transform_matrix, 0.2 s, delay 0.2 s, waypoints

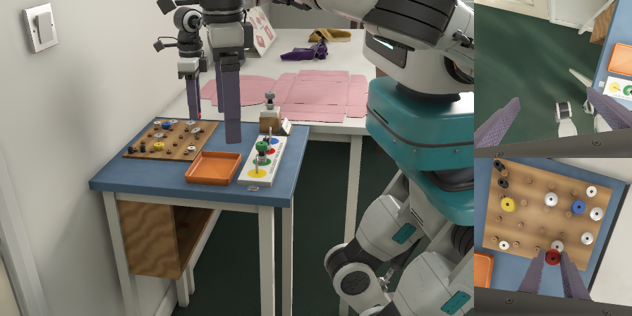R 530 -362 74, 1 0 -100, -24 -97 0, 28. L 481 166 258, 0 0 -100, 0 -100 0, 128. Base. Camera 544 917 561, -9 -89 -45, -99 12 -4
right matrix: 0.970 -0.243 0.009 0.530 -0.243 -0.970 -0.004 -0.362 0.009 0.002 -1.000 0.074; gripper: 0.028
left matrix: 1.000 0.000 -0.001 0.481 0.000 -1.000 -0.001 0.166 -0.001 0.001 -1.000 0.258; gripper: 0.128
base: 0.000 0.000 0.000

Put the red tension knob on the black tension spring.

right matrix: 0.999 0.035 0.003 0.458 0.035 -0.999 0.004 -0.293 0.003 -0.004 -1.000 0.084; gripper: 0.019
left matrix: 1.000 0.000 0.000 0.481 0.000 -1.000 0.000 0.166 0.000 0.000 -1.000 0.258
